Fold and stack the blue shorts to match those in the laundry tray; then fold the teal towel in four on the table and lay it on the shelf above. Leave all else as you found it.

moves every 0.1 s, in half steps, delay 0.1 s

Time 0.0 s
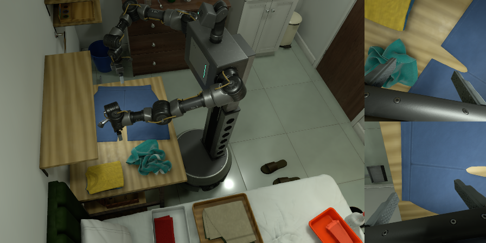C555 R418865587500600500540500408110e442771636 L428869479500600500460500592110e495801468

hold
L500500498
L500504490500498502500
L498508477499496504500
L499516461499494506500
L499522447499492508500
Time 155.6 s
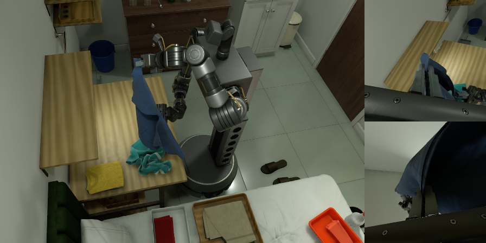C555 R480809472453428449507555417003e521867571 L471717467428558538568552551005e557711403

hold
hold
hold
hold
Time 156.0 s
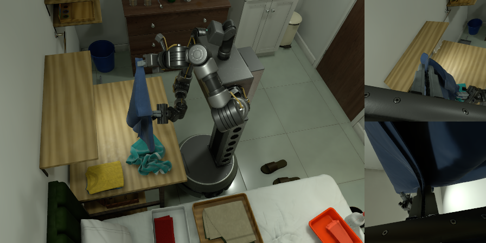C555 R481809472453428449507555417003e521867571 L472716467427557538568552551005e557711403

B500500500
hold
hold
hold
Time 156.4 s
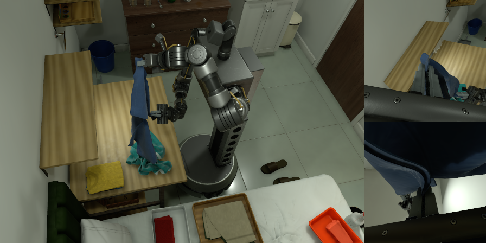C555 R481809472453428449507555417003e521867571 L472716467427557538568552551005e557711403

R499500508500494502500
R499498516501486506500
R497498528502480513500 L503498505
R496498536501476514500 L501500506
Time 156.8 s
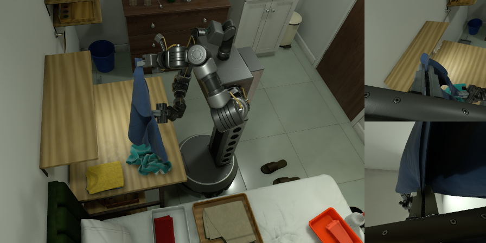C555 R481809473456428447510555417003e518867574 L472716467427557538568552551005e557711403

R494498542501472516500 L499502506500502500500
R496498542503472515500 L499502506
R496498542506472513500 L501502504502502498500
R498496544508472512500 L503502507
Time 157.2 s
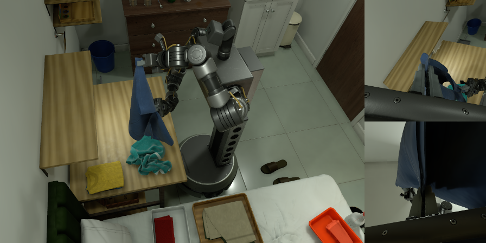C555 R480808481475425439519558421003e507864588 L472717468428557539569552551005e557711403

R497496548508470512500 L503504509500502498500
R497494550510472512500 L500506510500502498500
R495496552512472510500 L500506512502502498500
R495494552515472507500 L500508512502504498500
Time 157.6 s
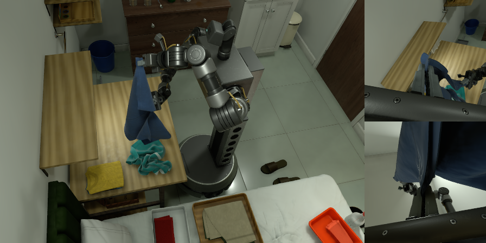C555 R480808491494428431529565429003e496857603 L472718469429558540570551550005e556712403

R493494552515474505500 L502508513501504496500
R494494554517474505500 L503510515501504496500
R494494558519474506500 L503510517503504496500
R491492559520476504500e468432575 L503510519503504496500
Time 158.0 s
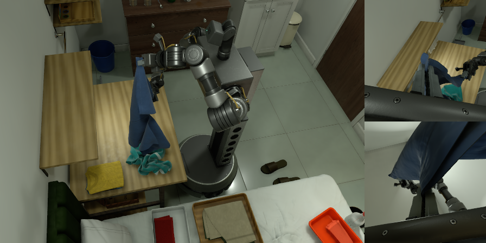C555 R478807503512437423539574446003e487844623 L472720472432559543573548549005e554713403

R489492559522478502500 L503510519503504496500
R491490561522478500500 L503512519503504496500
R491490563525478498500 L503514517503506496500
R491488563525480498500 L505514519503506494500
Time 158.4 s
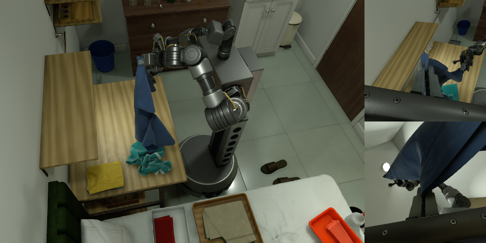C555 R477805514523448418545581462003e484833634 L472722476434560545575546548005e552713403

R489488563527482497500 L504514521505506495500
R489488563527484495500 L504514523505506495500
R489486563527486495500 L506516523503506494500
R488484565527488495500 L506516523503506494500
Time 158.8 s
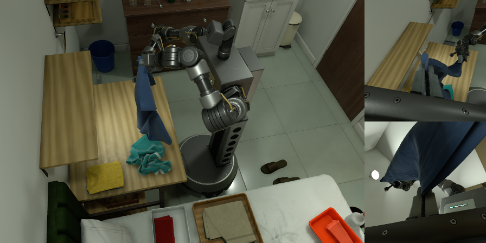C555 R474803529534465413552584487003e484815651 L473726481439562550579541546005e549715403

R490484565528490493500 L508516524503506492500
R490484565528490491500 L508518524503506492500
R491482563528492491500 L509518526503508492500
R490480565528492489500 L509518526505508493500
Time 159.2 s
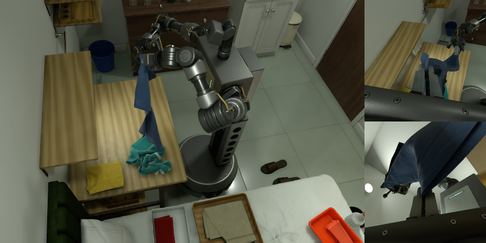C555 R472800542539481410557582507003e489802661 L474730486445564554583536543005e546716404

R493480564528496489500 L510518524505508493500
R493480564529498487500 L510520524505508493500
R494478564529500487500 L511520526503508492500
R494478564529500487500 L513520529504508491500
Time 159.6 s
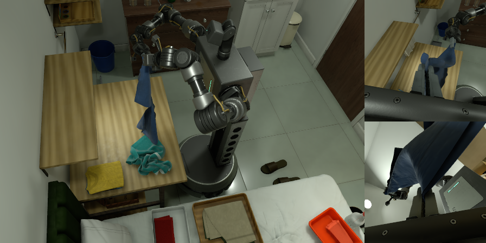C555 R471796554539494408563575522003e494793667 L476733490450564558586531540005e543718404

R495478562529502485500 L515518529504508491500e489506504
R497478560527502485500 L515520527506508491500
R499476561525504484500 L516520525506508491500
R502474557525506484500 L518520526504508491500
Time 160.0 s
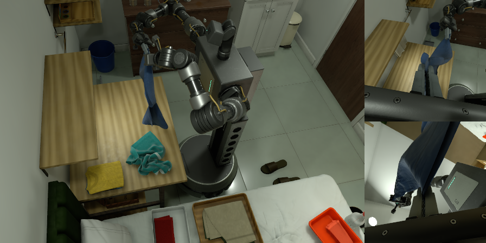C555 R470792567538508408571561535003e502783673 L479738496458566563590524536005e540720405

R504474556526508482500 L520518526504508491500
R508476556526508482500 L520520526504508491500
R508476556524510482500 L520520526506510491500
R508476554522512482500 L522518526506510489500
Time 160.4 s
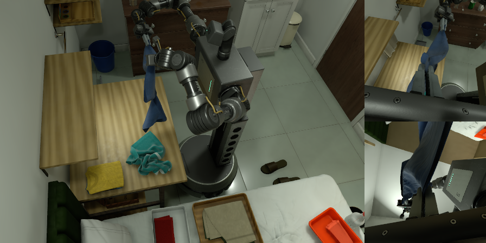C555 R471786580535521409581543541003e513773678 L483743502467566567594516530005e535724405

R511476553522514482500 L522518526504510489500
R515474552522514482500e543478512 L524518525504510489500
R518476548520514479500e541478509 L526518525504510489500
R520476546518514479500e543476510 L526518525506510489500
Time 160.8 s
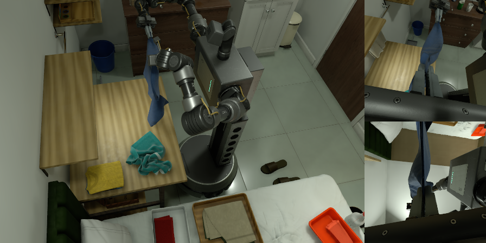C555 R473781591529531409589526537003e523768680 L487747508477566571597508524005e531727406

R522476545518516479500e547474509 L526518523506510489500
R523476543516516480500 L529516521504510489500
R527476541516518480500 L529516521504510489500
R529478542516518480500 L529514521504510489500
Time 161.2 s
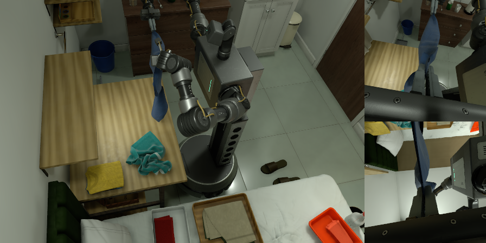C555 R478776600523537410596508528003e533762682 L493750513487565575598499517005e527731407

R525482533513514484500 L525512517504508491500
R516488521508508489500 L518508511
R508494510505504493500 L508504503501502496500
L502500500
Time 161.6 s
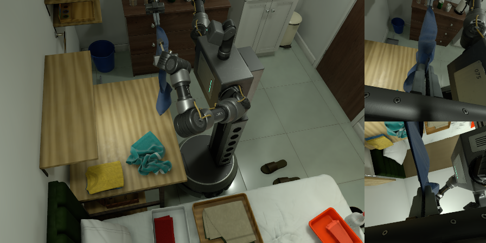C555 R482773606519542411598497520003e539759682 L497753516494564577599493513005e525733407

hold
hold
hold
hold
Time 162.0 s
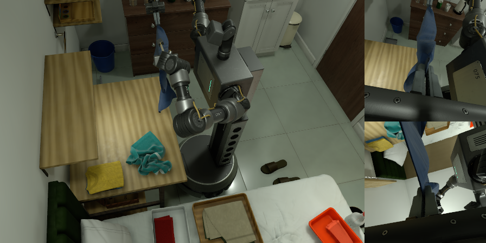C555 R482773607519542411598496519003e539759682 L497753516495564577599492513005e525733407

hold
hold
hold
hold
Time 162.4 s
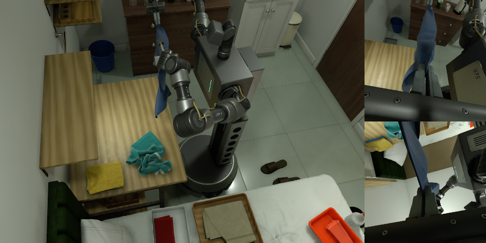C555 R482773606519542411598496519003e539759682 L497753516495564577599492513005e525733407

hold
hold
hold
hold
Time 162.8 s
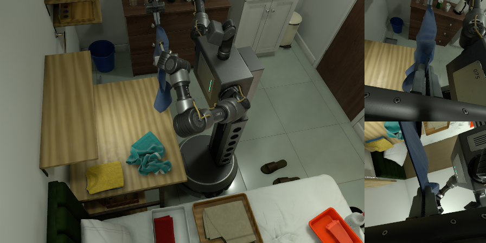C555 R482773607519542411598496519003e539759682 L497753516495564577599492513005e525733407

hold
hold
hold
hold
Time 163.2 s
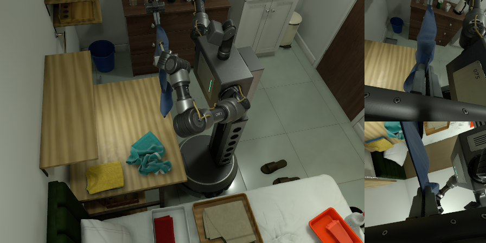C555 R482773607519542411598496519003e539759682 L497753516495564577599492513005e525733407

hold
hold
hold
hold
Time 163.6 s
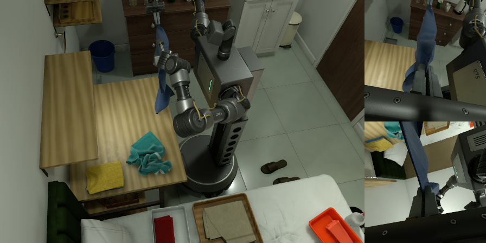C555 R482773607519542411598496519003e539759682 L497753516495564577599492513005e525733407

hold
hold
hold
hold
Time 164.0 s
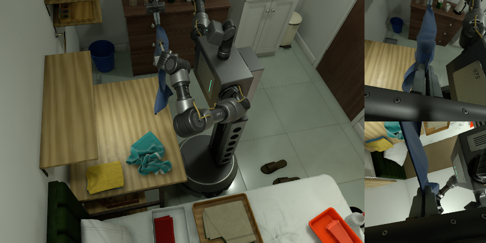C555 R482773607519542411598496519003e539759682 L497753516495564577599492513005e525733407

hold
hold
hold
hold
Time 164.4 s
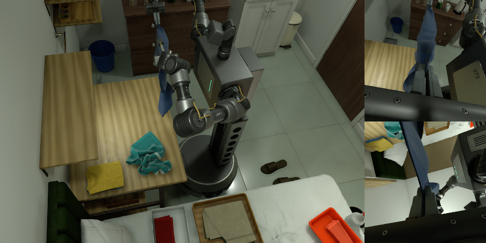C555 R482773607519542411598496519003e539759682 L497753516495564577599492513005e525733407

hold
hold
hold
hold
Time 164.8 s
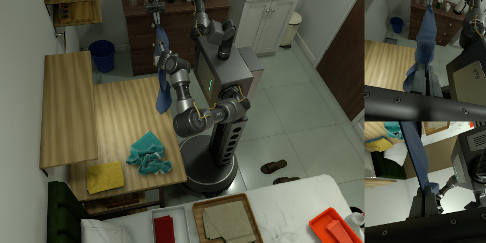C555 R482773607519542411598496519003e539759682 L497753516495564577599492513005e525733407

hold
hold
hold
hold
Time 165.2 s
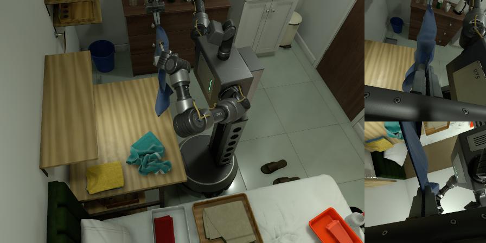C555 R482773607519542411598496519003e539759682 L497753516495564577599492513005e525733407

hold
hold
hold
hold
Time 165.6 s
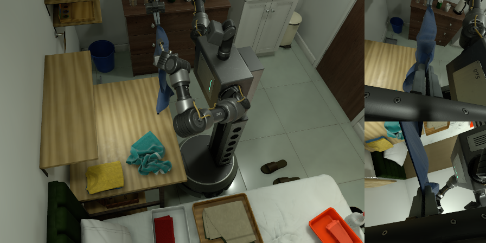C555 R482773607519542411598496519003e539759682 L497753516495564577599492513005e525733407

hold
hold
hold
hold
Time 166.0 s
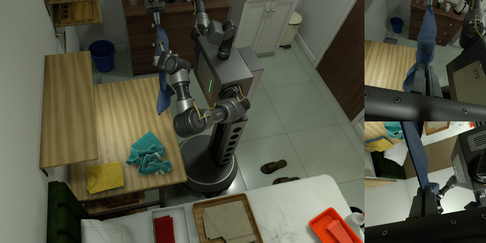C555 R482773607519542411598496519003e539759682 L497753516495564577599492513005e525733407

hold
hold
hold
hold
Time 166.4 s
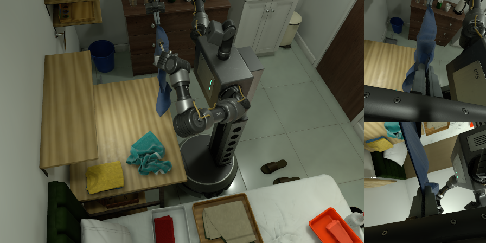C555 R482773607519542411598496519003e539759682 L497753516495564577599492513005e525733407

hold
hold
hold
hold
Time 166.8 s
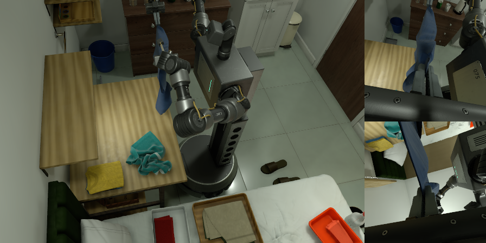C555 R482773607519542411598496519003e539759682 L497753516495564577599492513005e525733407

hold
hold
hold
hold
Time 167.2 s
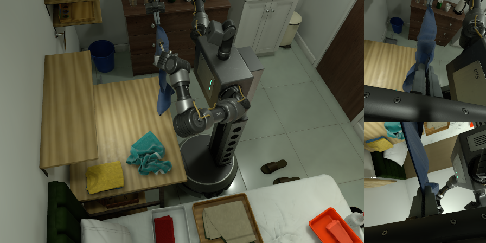C555 R482773607519542411598496519003e539759682 L497753516495564577599492513005e525733407

hold
hold
hold
hold
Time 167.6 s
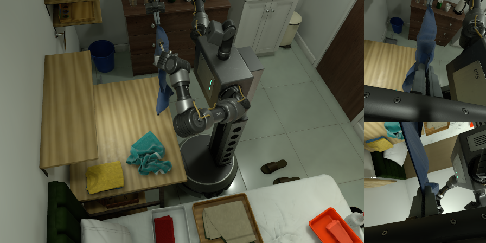C555 R482773607519542411598496519003e539759682 L497753516495564577599492513005e525733407

hold
hold
hold
hold
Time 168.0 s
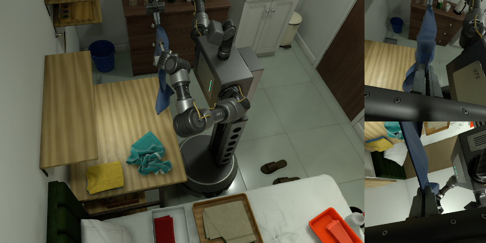C555 R482773607519542411598496519003e539759682 L497753516495564577599492513005e525733407

hold
hold
hold
hold
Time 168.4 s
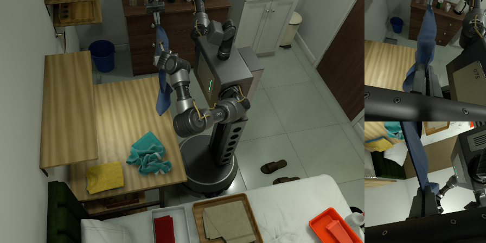C555 R482773607519542411598496519003e539759682 L497753516495564577599492513005e525733407

hold
hold
hold
hold
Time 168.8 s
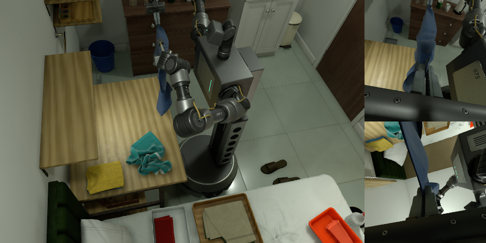C555 R482773607519542411598496519003e539759682 L497753516495564577599492513005e525733407

hold
hold
hold
hold
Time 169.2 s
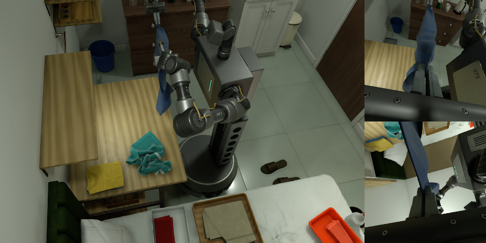C555 R482773607519542411598496519003e539759682 L497753516495564577599492513005e525733407

hold
hold
hold
hold
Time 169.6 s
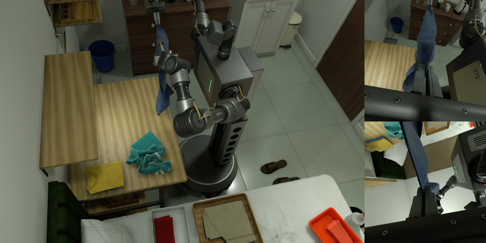C555 R482773607519542411598496519003e539759682 L497753516495564577599492513005e525733407

hold
hold
hold
hold
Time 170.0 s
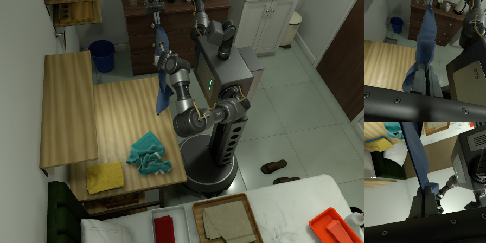C555 R482773607519542411598496519003e539759682 L497753516495564577599492513005e525733407

hold
hold
hold
hold
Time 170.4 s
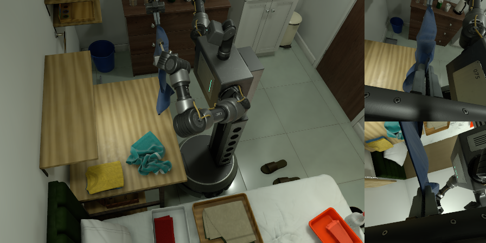C555 R482773607519542411598496519003e539759682 L497753516495564577599492513005e525733407

hold
hold
hold
hold
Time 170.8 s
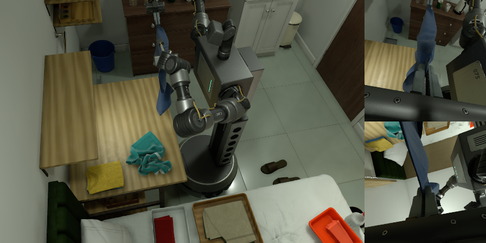C555 R482773607519542411598496519003e539759682 L497753516495564577599492513005e525733407

hold
hold
hold
hold
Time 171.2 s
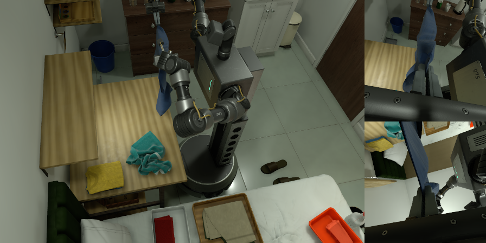C555 R482773607519542411598496519003e539759682 L497753516495564577599492513005e525733407

hold
hold
hold
hold
